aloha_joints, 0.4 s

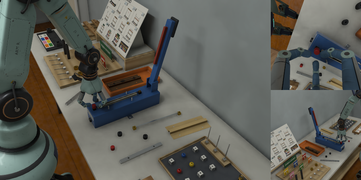R joints -11 7 141 -5 24 16, 275 57 110, 0 -1 -100, 100 0 0, 27, tips 0 -22 132, 18 11 132, -18 11 133. Torso joints 268. Base. Camera 13 -769 863, 39 68 -62, 87 -49 0
[-0.197, 0.125, 2.462, -0.086, 0.416, 0.275, 0.19, 0.000, -0.022, 0.132, 0.018, 0.011, 0.132, -0.018, 0.011, 0.133, 0.268, 0.000, 0.000, 0.000]

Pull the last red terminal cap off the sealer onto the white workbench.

[-0.207, 0.190, 2.468, -0.078, 0.343, 0.280, 0.12, 0.000, -0.017, 0.132, 0.014, 0.008, 0.132, -0.014, 0.008, 0.133, 0.268, 0.000, 0.000, 0.000]
